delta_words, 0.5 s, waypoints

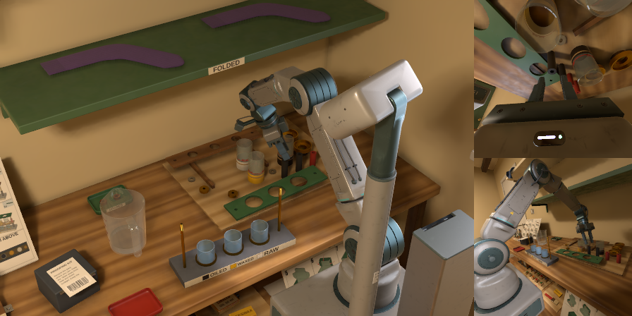R 132 1223 1658, 42 91 2, -2 -1 100, 32. Base. Camera 1328, -1 60 80, 100 1 0

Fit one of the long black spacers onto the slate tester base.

R right 1 down 43 tipnear 1 B500500500
